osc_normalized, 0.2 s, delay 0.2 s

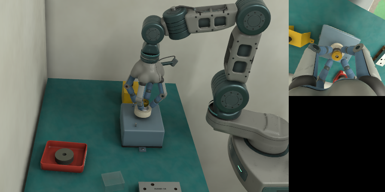R 484 -105 142, 0 0 -100, 41 91 0, 43, tips 0 -31 158, 31 0 158, 0 31 158, -31 0 158. Base. Camera 681 956 870, -15 -82 -55, -99 11 11

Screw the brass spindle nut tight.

[0.000, 0.000, -0.005, 0.000, 0.003, 0.645, 0.46, 0.000, 0.000, 0.000, 0.000, 0.000, 0.000, 0.000, 0.000, 0.000, 0.000, 0.000, 0.000, 0.000, 0.000, 0.000]
